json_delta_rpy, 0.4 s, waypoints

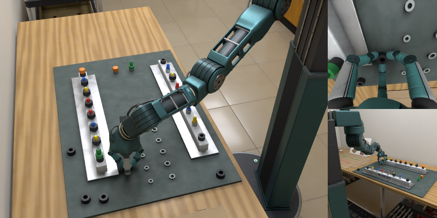R 562 367 889, 0 0 -100, -91 40 0, 23, tips 0 -20 152, 17 10 152, -17 10 152. Base. Camera 468 1140 1804, -2 -75 -66, -100 3 0

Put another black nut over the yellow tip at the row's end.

{"arm": {"position": {"x": 0.0, "y": -0.2, "z": 90.7}, "grip": 0.05, "thumb": {"thumb_x": 0.0, "thumb_y": 11.3, "thumb_z": -5.0}, "index": {"index_x": -15.1, "index_y": -8.5, "index_z": -7.9}, "middle": {"middle_x": 15.0, "middle_y": -8.5, "middle_z": -7.9}}, "base": {"forward": -0.1, "left": 0.0, "turn_left": 0.0}}
